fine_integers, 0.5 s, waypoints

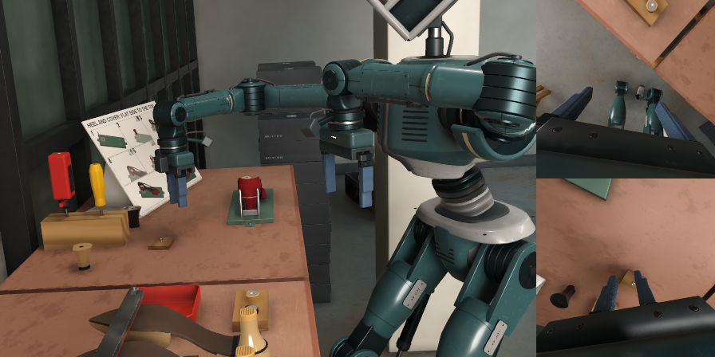R 541 -303 98, -1 0 -100, -19 98 0, 30. L 354 153 191, -1 0 -100, 0 -100 0, 110. Base. Camera 941 1092 503, -40 -88 -25, -90 43 -5
54065,-30314,9802,2996,-31187,8,3018,35368,15271,19053,31408,0,-101,11000,0,0,0

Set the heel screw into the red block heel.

59675,-28606,6307,-714,-31404,120,3018,35364,15268,19032,31402,-1,-114,11000,13,0,-1
